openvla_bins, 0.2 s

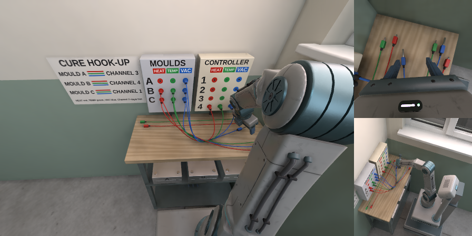R 356 46 677, 46 53 71, 39 60 -70, 70. Base. Camera 539, 0 -76 -65

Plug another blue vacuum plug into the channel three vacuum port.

127 133 137 128 131 130 197 128 128 128
